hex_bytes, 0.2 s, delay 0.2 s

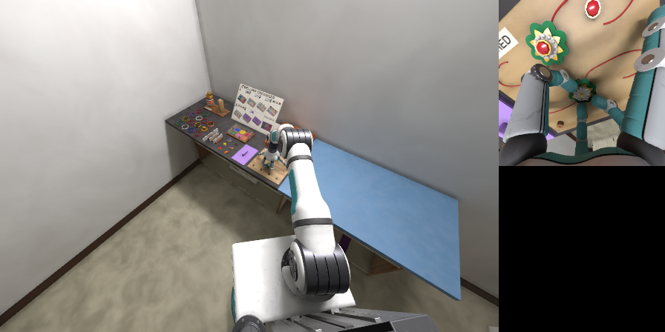R 145 901 730, 0 100 0, -52 0 -86, 32, tips 0 -24 132, 112 -36 130, 14 19 133, -14 20 133, -111 -36 131. Camera 916, 0 78 62, 100 0 0

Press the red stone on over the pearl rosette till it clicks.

8207DE74D800800800D00800800800800800800800800800800800800800800800
